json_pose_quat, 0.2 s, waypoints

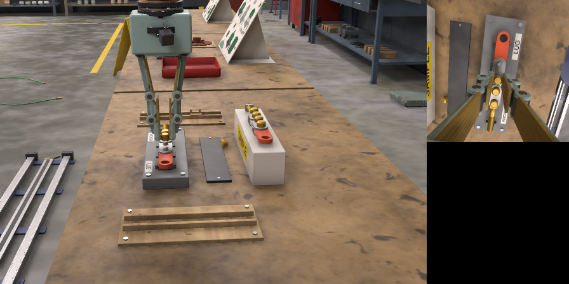R 770 41 942, 0 0 -100, -100 0 0, 18. Camera 785 -1058 1303, 8 94 -34, 100 -8 0
{"arm": {"position": [0.770, 0.041, 0.942], "rotation": [0.001, -0.707, 0.707, 0.000], "gripper": 0.018}}

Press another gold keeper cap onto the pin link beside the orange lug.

{"arm": {"position": [0.770, 0.041, 0.940], "rotation": [-0.001, -0.708, 0.707, -0.002], "gripper": 0.008}}
